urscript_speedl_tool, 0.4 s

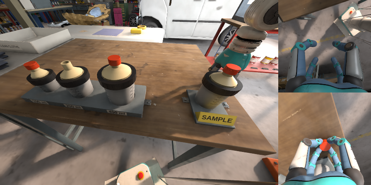R 299 236 284, -1 100 0, 19 0 -98, 21, tips 0 -15 122, 17 0 122, 0 19 123, -17 0 122. L -453 32 38, 0 100 0, 93 0 36, 58, tips 0 35 123, 35 0 123, 0 -36 123, -36 0 123. Base. Head -21 46. Camera 250, 0 72 69, 100 0 0

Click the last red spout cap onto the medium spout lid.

speedl(in_tool([-0.003, 0.002, -0.076, 0.00, 0.00, -0.03]), a=5) # right
rq_move(242) # right
set_thumb([0.000, 0.000, 0.000]) # right
set_index([0.003, 0.000, 0.002]) # right
set_middle([0.000, 0.000, 0.002]) # right
set_ring([0.000, 0.000, 0.002]) # right
speedl(in_tool([0.000, 0.000, 0.000, 0.00, 0.00, 0.00]), a=5) # left
rq_move(138) # left
set_thumb([0.000, 0.000, 0.000]) # left
set_index([0.000, 0.000, 0.000]) # left
set_middle([0.000, 0.000, 0.000]) # left
set_ring([0.000, 0.000, 0.000]) # left
set_base([0.000, 0.000, 0.000])
set_head([0.00, 0.00])
